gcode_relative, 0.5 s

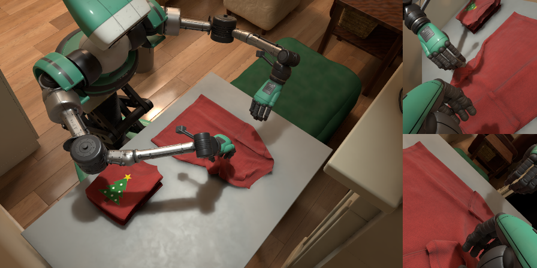R 606 -18 857, 5 -2 -100, 1 100 -2, 19, tips 15 30 124, 21 64 125, 4 64 125, -13 64 122, -27 66 109. L 631 212 903, 7 -1 -100, 9 100 0, 28, tips 15 -26 124, 21 -68 125, 4 -68 125, -12 -68 122, -28 -70 109. Base. Camera 912 -602 1952, -30 47 -83, 80 60 5

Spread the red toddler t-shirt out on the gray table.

T1 G91 G1 X1.4 Y-12.1 Z0.9 A1.1 B0.1 C-2.2 S18.9
T2 G91 G1 X0.0 Y0.0 Z0.0 A0.0 B0.0 C0.0 S27.8
